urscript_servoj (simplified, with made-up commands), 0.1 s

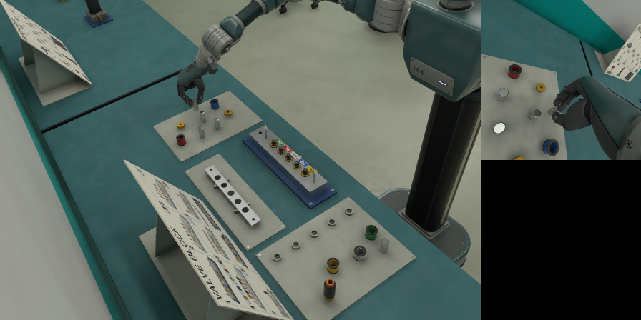R joints 94 80 -106 90 -119 51 -128, 549 -509 870, 0 0 -100, 87 -50 0, 10, tips 15 32 124, 24 58 126, 6 57 126, -10 41 60, -21 40 55. Torso joints 633. Base. Camera 957 577 1733, -31 -63 -71, -84 54 -11
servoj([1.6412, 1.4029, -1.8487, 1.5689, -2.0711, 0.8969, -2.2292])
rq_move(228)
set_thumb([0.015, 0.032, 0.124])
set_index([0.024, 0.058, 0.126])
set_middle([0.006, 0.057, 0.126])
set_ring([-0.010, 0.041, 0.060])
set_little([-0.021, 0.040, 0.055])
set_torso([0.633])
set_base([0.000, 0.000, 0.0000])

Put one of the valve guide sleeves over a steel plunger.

servoj([1.6471, 1.4049, -1.8425, 1.5721, -2.0658, 0.9083, -2.2364])
rq_move(255)
set_thumb([0.015, 0.037, 0.123])
set_index([0.023, 0.056, 0.125])
set_middle([0.006, 0.054, 0.124])
set_little([-0.021, 0.040, 0.054])
